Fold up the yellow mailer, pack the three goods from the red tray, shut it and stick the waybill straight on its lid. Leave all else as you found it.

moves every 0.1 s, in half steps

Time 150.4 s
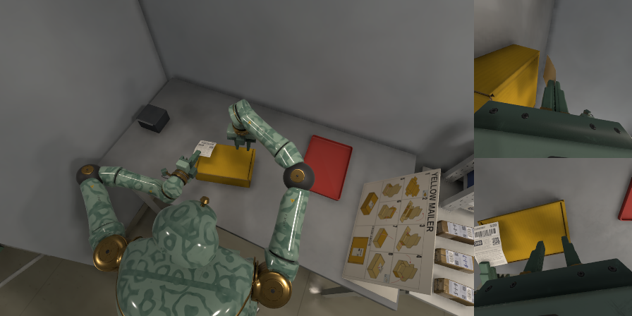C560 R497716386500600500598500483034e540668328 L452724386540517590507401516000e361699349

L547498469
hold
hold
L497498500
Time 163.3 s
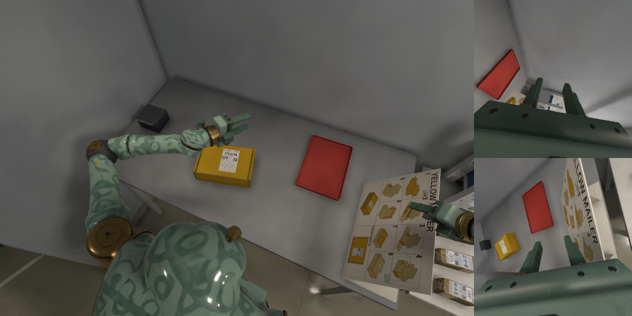C560 R629681305483580557580545460044e603649213 L502672386583518554515402509040e386664350

R601506453516504505500
R594508456515502504500e502500507
R558506473
R522500491
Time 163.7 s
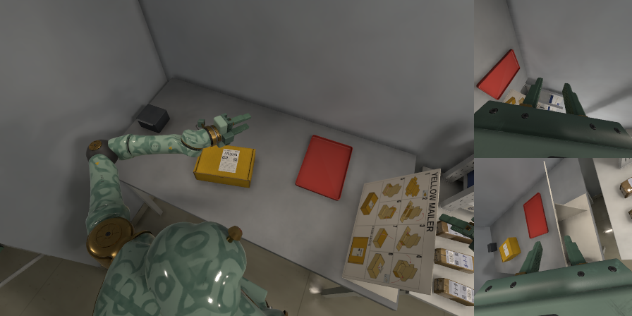C560 R645683298482575564578550463044e603650214 L503672386583518554515402509040e386664350

R500500500501500498500
hold
hold
R497530498
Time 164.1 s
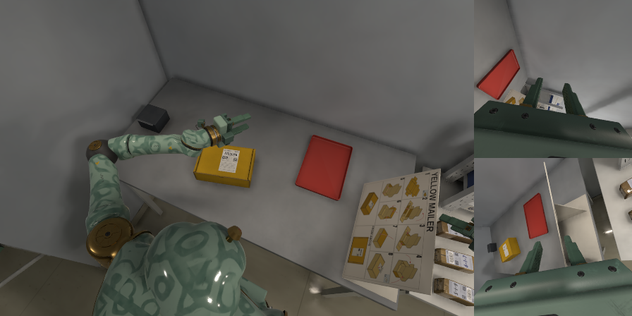C560 R645683298482575564579550464044e603650213 L502672386583518554515402509040e386664350

R491560496497500500500
R487564498
R482552504
R477546507
